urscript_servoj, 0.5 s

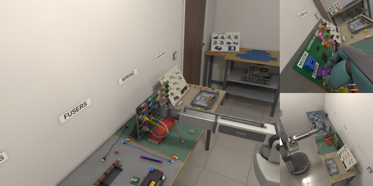R joints 1 94 200 -60 -62 153, 866 -168 1071, 88 -27 -40, -35 -92 -15, 0, tips 10 40 120, 16 64 123, 7 33 70, -8 29 64, -17 31 57. Torso joints 601. Base. Camera 411 1176 1964, 34 -81 -47, -94 -35 -6
servoj([0.0114, 1.6459, 0.200, -1.0469, -1.0904, 2.6743])
rq_move(255)
set_thumb([0.010, 0.040, 0.120])
set_index([0.016, 0.064, 0.123])
set_middle([0.007, 0.033, 0.070])
set_ring([-0.008, 0.029, 0.064])
set_little([-0.017, 0.031, 0.057])
set_torso([0.601])
set_base([0.000, 0.000, 0.0000])

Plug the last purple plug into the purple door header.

servoj([0.0207, 1.6628, 0.211, -0.9700, -1.1094, 2.6221])
set_thumb([0.018, 0.057, 0.113])
set_index([0.019, 0.041, 0.116])
set_middle([0.007, 0.033, 0.071])
set_ring([-0.009, 0.030, 0.064])
set_little([-0.016, 0.031, 0.057])
set_base([0.000, 0.000, -0.0001])
